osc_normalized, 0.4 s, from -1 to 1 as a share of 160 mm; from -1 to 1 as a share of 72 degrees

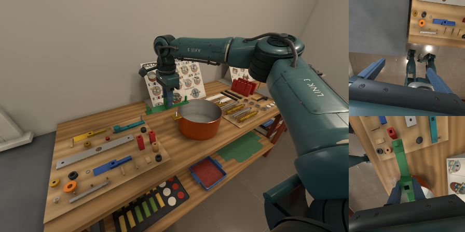R 564 -210 197, 0 -1 -100, 100 7 0, 27. L 291 248 311, 0 0 -100, 0 -100 0, 110. Base. Head -24 36. Camera 109 -36 477, 74 -33 -59, -41 -91 0

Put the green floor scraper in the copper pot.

[0.016, -0.641, -0.032, 0.004, -0.001, -0.015, 0.70, 0.000, 0.000, 0.000, 0.000, 0.000, 0.000, -1.00, 0.000, 0.000, 0.000, 0.000, 0.000]
